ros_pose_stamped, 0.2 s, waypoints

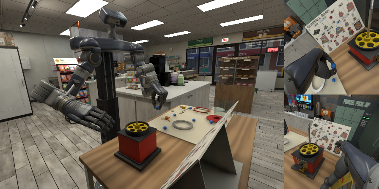R 455 -396 1091, 17 50 -85, 96 11 26, 96, tips 15 -33 110, 21 126 110, 4 127 112, -12 127 108, -30 122 87. L 482 -61 1082, -3 -12 -99, -99 13 1, 9, tips 15 -30 124, 15 -63 126, 6 -45 64, -10 -42 58, -22 -41 52. Base. Camera 895 -628 1314, -66 72 -22, 74 67 -4
right_pose: {position: {x: 0.4552, y: -0.3964, z: 1.0912}, orientation: {x: -0.618, y: -0.737, z: -0.256, w: 0.097}}
right_gripper: {position: 0.0960}
right_thumb: {thumb_x: 0.0151, thumb_y: -0.0327, thumb_z: 0.1098}
right_index: {index_x: 0.0209, index_y: 0.1259, index_z: 0.1103}
right_middle: {middle_x: 0.0037, middle_y: 0.1266, middle_z: 0.1116}
right_ring: {ring_x: -0.0123, ring_y: 0.1269, ring_z: 0.1083}
right_little: {little_x: -0.0298, little_y: 0.1217, little_z: 0.0873}
left_pose: {position: {x: 0.4820, y: -0.0609, z: 1.0819}, orientation: {x: 0.660, y: -0.749, z: 0.037, w: 0.050}}
left_gripper: {position: 0.0086}
left_thumb: {thumb_x: 0.0151, thumb_y: -0.0302, thumb_z: 0.1244}
left_index: {index_x: 0.0155, index_y: -0.0629, index_z: 0.1256}
left_middle: {middle_x: 0.0064, middle_y: -0.0446, middle_z: 0.0640}
left_ring: {ring_x: -0.0096, ring_y: -0.0416, ring_z: 0.0577}
left_little: {little_x: -0.0218, little_y: -0.0410, little_z: 0.0521}
base: {forward: 0.0000, left: 0.0000, turn_left: 0.000}

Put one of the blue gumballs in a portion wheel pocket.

right_pose: {position: {x: 0.4551, y: -0.3959, z: 1.0914}, orientation: {x: -0.618, y: -0.738, z: -0.255, w: 0.096}}
right_thumb: {thumb_x: 0.0145, thumb_y: -0.0332, thumb_z: 0.1092}
right_index: {index_x: 0.0210, index_y: 0.1259, index_z: 0.1104}
right_middle: {middle_x: 0.0038, middle_y: 0.1266, middle_z: 0.1115}
right_ring: {ring_x: -0.0122, ring_y: 0.1267, ring_z: 0.1085}
right_little: {little_x: -0.0299, little_y: 0.1224, little_z: 0.0868}
left_pose: {position: {x: 0.5036, y: -0.2035, z: 1.0919}, orientation: {x: 0.653, y: -0.754, z: 0.039, w: 0.048}}
left_gripper: {position: 0.0000}
left_thumb: {thumb_x: 0.0153, thumb_y: -0.0361, thumb_z: 0.1224}
left_index: {index_x: 0.0159, index_y: -0.0572, index_z: 0.1239}
left_middle: {middle_x: 0.0063, middle_y: -0.0446, middle_z: 0.0639}
left_ring: {ring_x: -0.0097, ring_y: -0.0410, ring_z: 0.0583}
left_little: {little_x: -0.0212, little_y: -0.0402, little_z: 0.0527}
base: {forward: 0.0000, left: -0.0005, turn_left: 0.000}
